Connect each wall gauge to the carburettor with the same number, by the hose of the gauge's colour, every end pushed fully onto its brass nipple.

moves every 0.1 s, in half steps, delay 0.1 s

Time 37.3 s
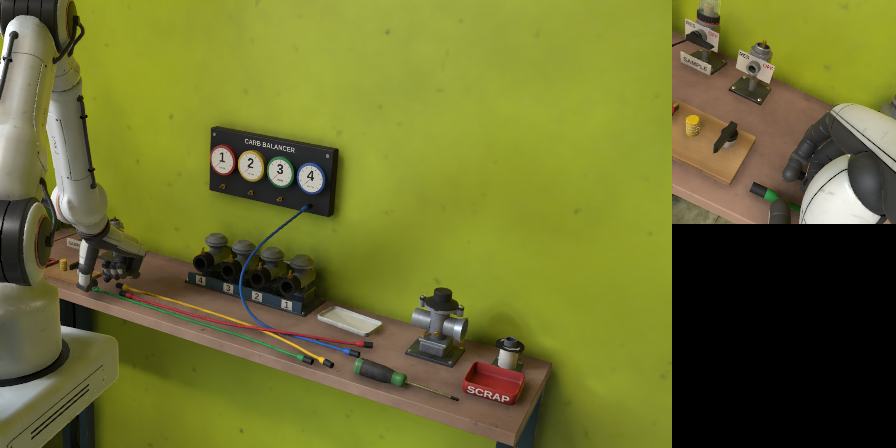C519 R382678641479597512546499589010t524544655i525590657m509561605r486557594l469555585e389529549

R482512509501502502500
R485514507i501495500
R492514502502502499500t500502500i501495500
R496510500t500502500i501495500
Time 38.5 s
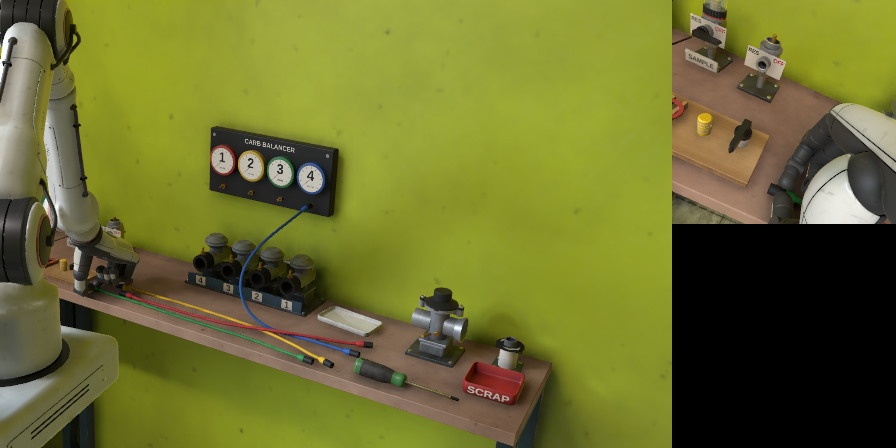C519 R378683644479597513547498588000t524552654i526578656m509561601r486557591l470556581e386532553

Ri501490495m500500495r500500496
Rt501510496m500500496r500501496l501501497
R502496499m500500496r500501496l500501497
Rm500500496r500501496l500501497
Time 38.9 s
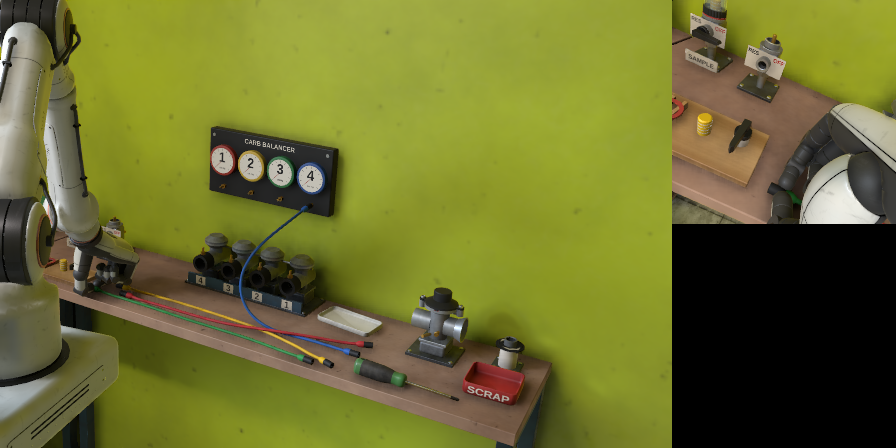C519 R378682644479597513547498588000t525552654i526578656m509562595r486558585l470558577e386532553

Rm500500496r500501496l500501497
hold
Rm500502498r499501497l500501498
hold
R502494496t502516492i503485491r499502499
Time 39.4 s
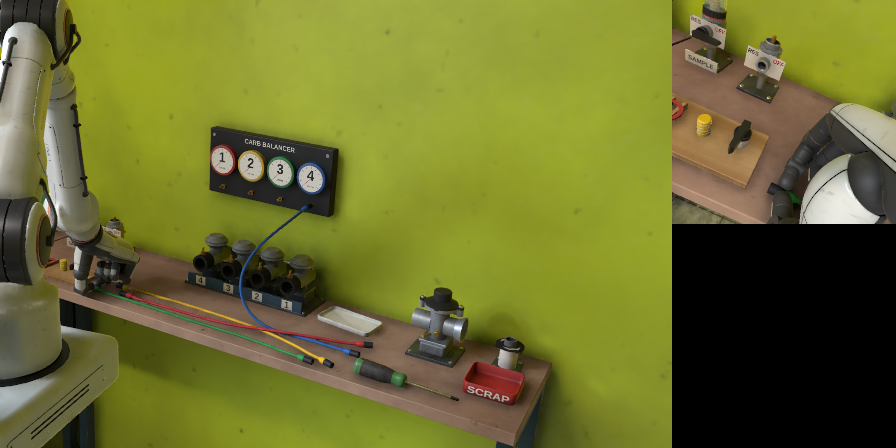C519 R378682644479597513547498588000t525552654i526578657m509563590r486559581l469559573e386532553

R502488496t503523487i505478486
R503474498499500503500t503524487
R506460499500502504500i505477485r500501499
R517444497501504509500t503524486
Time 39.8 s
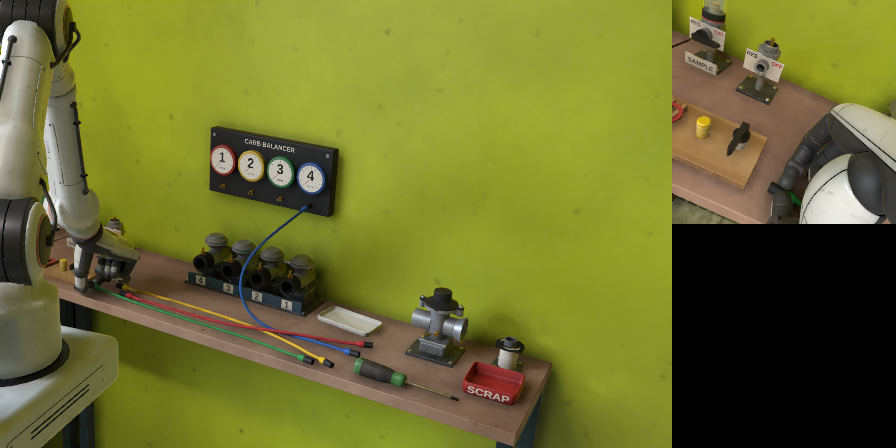C519 R378680643478597513547499588000t525553654i526578656m509563590r485560580l469559573e387531551

R530434491501508513500m500501499r500501499
R542428488499512517500
R547430488498514520500
R547436488497514518500
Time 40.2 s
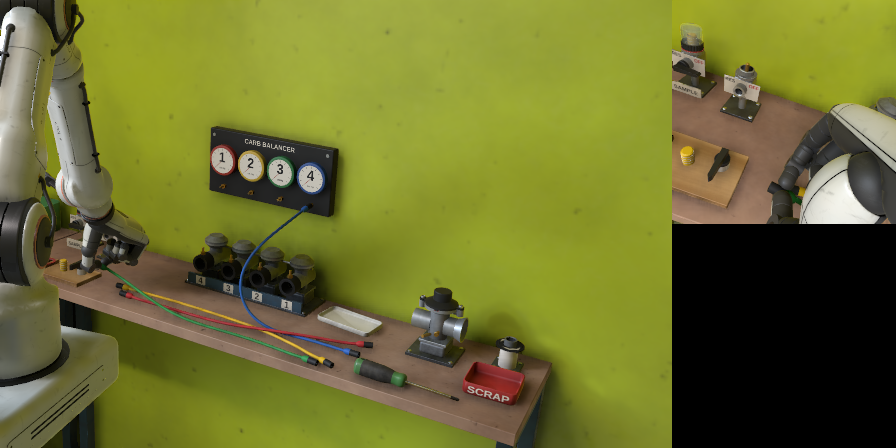C519 R383666643470594515553503585000t525553654i526578657m509564589r486561580l469559573e391523541

R553430484497516518500
R558422484496520516500
R557432482497520514500
R549448484496518509500
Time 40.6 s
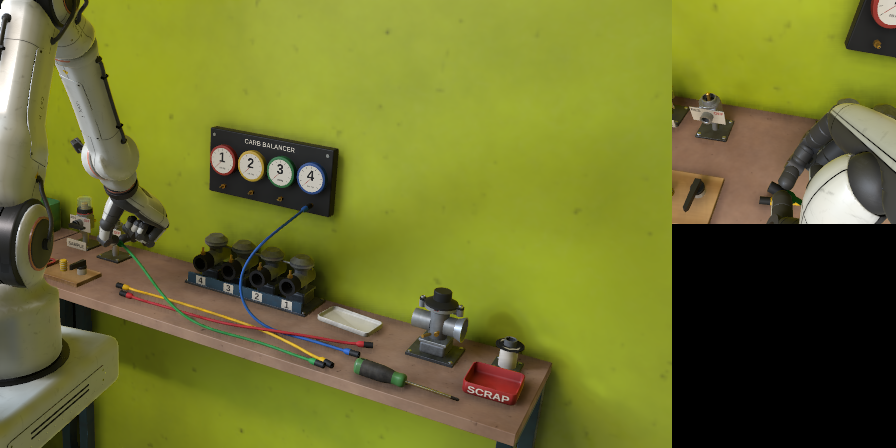C519 R394651640460590518562512577000t525553654i526578657m509564589r486561580l469559573e396516529

R546456486494518506500
R551452488493522504500
R563444485493528504500
R574440483492532502500
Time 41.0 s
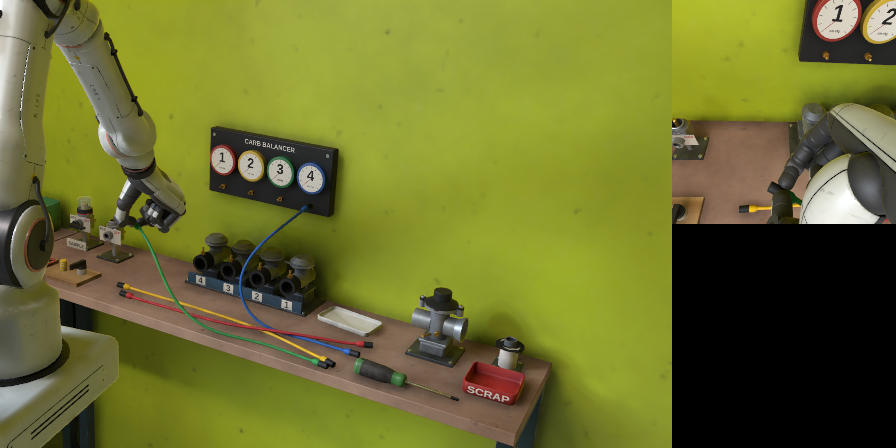C519 R406638637457588522574519564000t525553654i526578657m509564589r486561580l469559573e398512518

R578444486491534501500
R579454487492536498500
R579462487492536495500
R575468489493534492500
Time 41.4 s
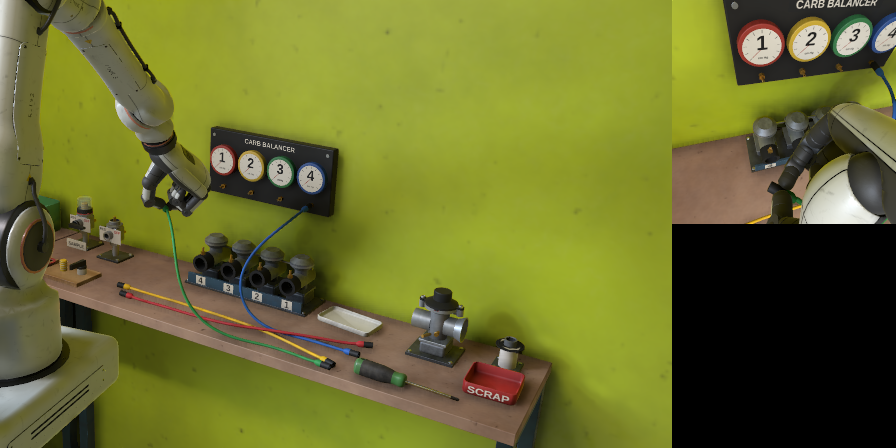C519 R423628634463589528588523542000t525553654i526578657m509564589r486561580l469559573e398511512

R573474493492534491500
R572480496492534491500
R572484499495534491500
R569488502497536490500
